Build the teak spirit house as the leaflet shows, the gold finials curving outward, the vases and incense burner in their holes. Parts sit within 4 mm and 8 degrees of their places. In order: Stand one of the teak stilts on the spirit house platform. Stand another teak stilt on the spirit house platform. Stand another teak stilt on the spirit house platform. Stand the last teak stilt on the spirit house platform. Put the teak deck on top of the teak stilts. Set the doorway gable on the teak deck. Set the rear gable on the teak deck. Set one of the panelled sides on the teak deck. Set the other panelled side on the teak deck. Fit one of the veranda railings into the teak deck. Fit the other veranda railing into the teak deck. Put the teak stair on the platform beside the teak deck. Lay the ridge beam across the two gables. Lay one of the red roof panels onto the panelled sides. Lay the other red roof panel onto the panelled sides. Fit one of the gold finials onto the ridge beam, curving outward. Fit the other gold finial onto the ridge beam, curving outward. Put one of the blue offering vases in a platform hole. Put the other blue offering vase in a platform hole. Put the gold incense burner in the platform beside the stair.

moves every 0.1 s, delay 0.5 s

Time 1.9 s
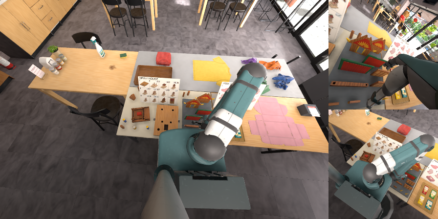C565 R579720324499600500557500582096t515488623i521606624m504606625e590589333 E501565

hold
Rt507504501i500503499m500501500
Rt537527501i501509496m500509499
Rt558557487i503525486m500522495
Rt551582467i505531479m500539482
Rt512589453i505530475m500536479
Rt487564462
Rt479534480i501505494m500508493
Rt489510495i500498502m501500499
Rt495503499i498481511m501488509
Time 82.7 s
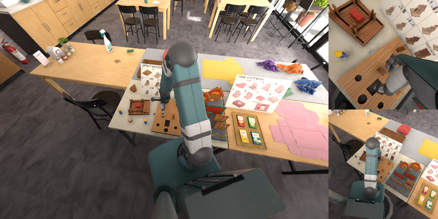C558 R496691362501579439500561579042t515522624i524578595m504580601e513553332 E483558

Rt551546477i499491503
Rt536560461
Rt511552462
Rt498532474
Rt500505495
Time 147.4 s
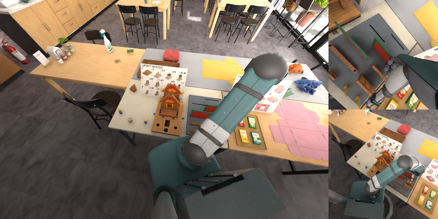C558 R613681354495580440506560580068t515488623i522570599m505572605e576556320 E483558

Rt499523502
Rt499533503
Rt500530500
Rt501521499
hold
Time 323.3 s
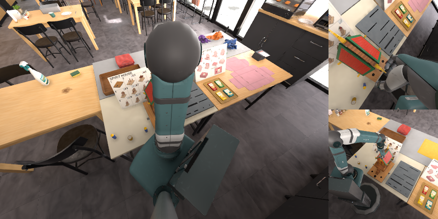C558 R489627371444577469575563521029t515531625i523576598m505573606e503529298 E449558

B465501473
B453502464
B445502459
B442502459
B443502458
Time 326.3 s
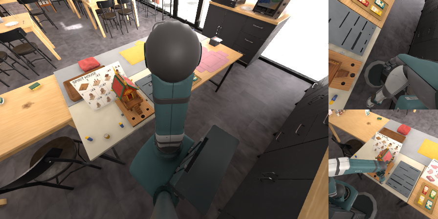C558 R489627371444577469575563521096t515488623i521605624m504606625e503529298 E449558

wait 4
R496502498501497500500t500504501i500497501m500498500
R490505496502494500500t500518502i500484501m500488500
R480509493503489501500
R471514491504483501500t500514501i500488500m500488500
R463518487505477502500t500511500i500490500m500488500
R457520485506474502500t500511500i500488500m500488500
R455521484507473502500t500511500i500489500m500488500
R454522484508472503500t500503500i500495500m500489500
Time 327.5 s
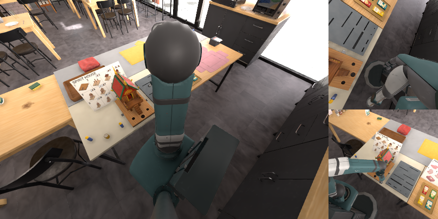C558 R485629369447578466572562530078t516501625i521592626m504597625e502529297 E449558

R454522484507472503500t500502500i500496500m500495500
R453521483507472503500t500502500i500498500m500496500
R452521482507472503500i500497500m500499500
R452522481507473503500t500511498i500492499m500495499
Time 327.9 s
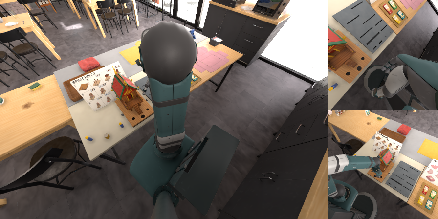C558 R469637364458579456557561555055t516512625i521581626m504585625e500529298 E449558

R452522481507474504500t500501500i500500499m500499500
R452522481507474504500i500502500
R452522480507474504500
R451522479507475504500m500501500
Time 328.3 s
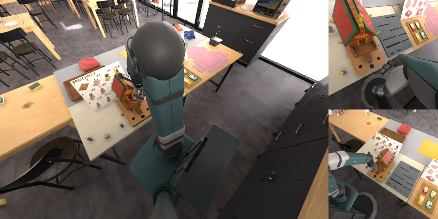C558 R450646356475583450525555579045t516516625i521576626m504577625e494530301 E449558

R451522479507476505500
R452522479507477505500
R453521479507478505500
R453522479507478505500
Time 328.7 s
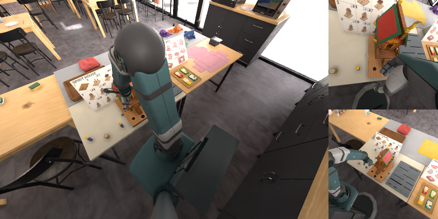C558 R431656348492587452488547587041t515519625i521575625m504575625e483533306 E449558

R453522478508478505500
R453522478508479505500
R453522479508480505500
R454523479508481506500
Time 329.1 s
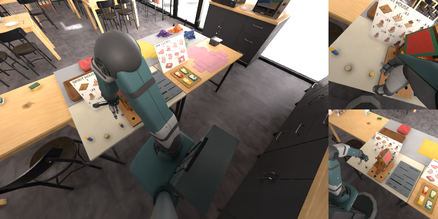C558 R411666340503592460455537581043t515518625i521576625m504576625e469539309 E449558

R455522479508482506500
R455522478508482505500
R455523479508482505500
R456523480508483506500
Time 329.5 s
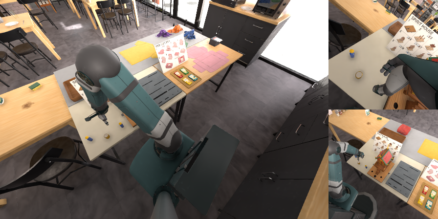C558 R392676332508596473428525565043t515518625i521576625m504576625e454547309 E449558

R460520481507485506500
R465517483506488505500
R474513488505491504500
R483509492503494503500
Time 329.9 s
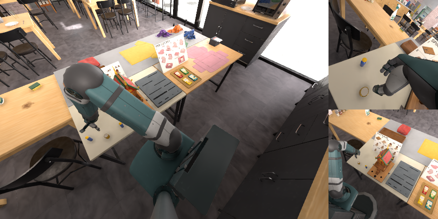C558 R372686324507599486411513544043t515518625i521576625m504576625e441559306 E449558

R491504496502497502500
R496502498
R498501499
R499500499500500501500
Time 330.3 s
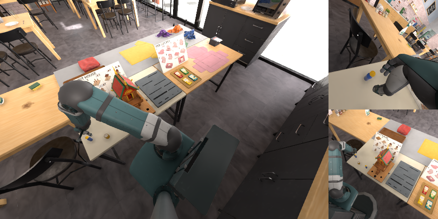C557 R356694317503600497403503526043t515518625i521576625m504576625e432569303 E449558

hold
R500500500
hold
hold
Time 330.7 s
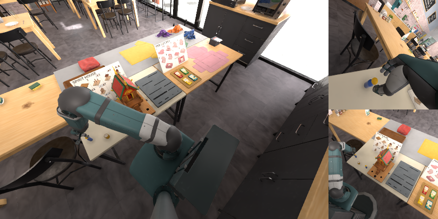C558 R353696315501600500402501521043t515518625i521576625m504576625e431571302 E449558

hold
R500505500
R499512499500499500500
R499520499
R500525500
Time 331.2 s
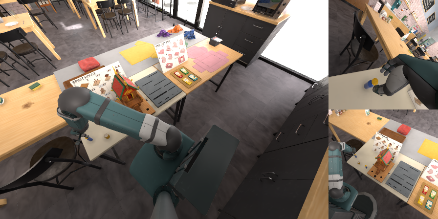C558 R352696315500600500402500521043t515518625i521576625m504576625e431571302 E449558

R501526500500500500500
R500524500
R500518500
R500510500
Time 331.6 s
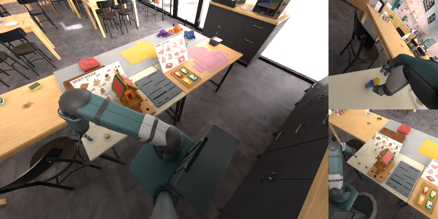C558 R352701315500600500402500521043t515518625i521576625m504576625e429575302 E449558

R501505500
hold
hold
hold
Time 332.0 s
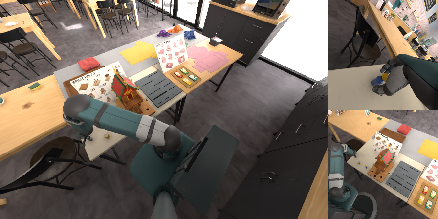C558 R352711315500600500402500521043t515518625i521576625m504576625e426583303 E449558

Rt500507500i500495500m500495500
hold
Ri500495500m500495500
Rt500506499i500495500m500495500
Rt500505500i500495500m500495500
Rt500505500i500495500m500495500
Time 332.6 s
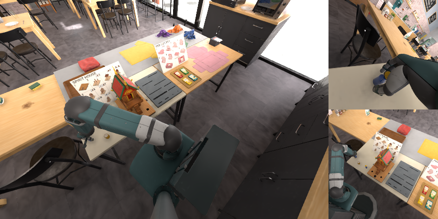C558 R352712315500600500402500521043t515518625i521576625m504576625e425584303 E449558

Rt500504500i500495500m500495500
Rt499505500i500495500m500495500
Rt499500500i500499500m500495500
Rt500504499i500497499m500499500
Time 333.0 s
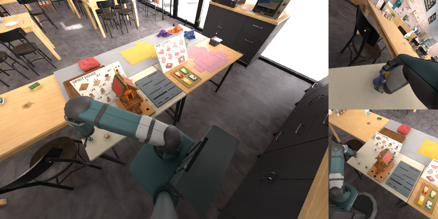C558 R352712315500600500402500521028t516526624i521569625m504569625e425584303 E449558

R500500500t501510497i499494498m500498499
Rt502516495i499491497m500497498
Rt501512496i499493498m500497498
Rt501512497i500492498m500496498
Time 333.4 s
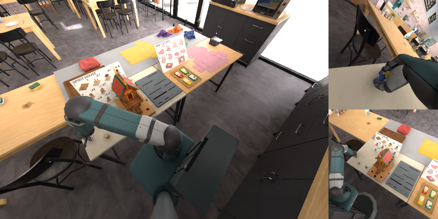C558 R352712315500600500402500521020t515529625i521564626m504564626e425584303 E449558

Rt501512497
Ri500491498
Rt501513496
R500497500i499491497m501495498
